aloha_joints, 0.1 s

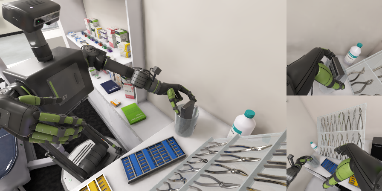R joints 95 82 -48 130 -82 68 -84, 385 -208 340, 24 79 -56, 95 -32 -5, 96, tips 15 -12 123, 21 106 124, 4 106 125, -13 107 122, -28 104 102. L joints 59 22 -49 107 2 -102 126, 611 131 152, 74 -32 -60, -39 -92 0, 86, tips 15 4 125, 23 -97 125, 6 -97 125, -10 -40 67, -21 -39 59. Torso joints 309. Camera 684 -363 593, -38 69 -62, 90 44 -6
[1.024, 0.391, -0.855, 1.869, 0.042, -1.789, 2.194, 0.90, 0.015, 0.004, 0.125, 0.023, -0.097, 0.125, 0.006, -0.097, 0.125, -0.010, -0.040, 0.067, -0.021, -0.039, 0.059, 1.665, 1.424, -0.843, 2.263, -1.439, 1.188, -1.470, 1.00, 0.015, -0.012, 0.123, 0.021, 0.106, 0.124, 0.004, 0.106, 0.125, -0.013, 0.107, 0.122, -0.028, 0.104, 0.102, 0.309]

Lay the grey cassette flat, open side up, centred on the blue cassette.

[1.025, 0.390, -0.855, 1.865, 0.042, -1.786, 2.194, 0.86, 0.015, 0.000, 0.125, 0.023, -0.094, 0.125, 0.006, -0.094, 0.125, -0.010, -0.040, 0.067, -0.021, -0.038, 0.059, 1.664, 1.424, -0.843, 2.263, -1.439, 1.188, -1.471, 1.00, 0.015, -0.012, 0.123, 0.021, 0.106, 0.124, 0.004, 0.106, 0.125, -0.013, 0.107, 0.122, -0.028, 0.104, 0.102, 0.309]
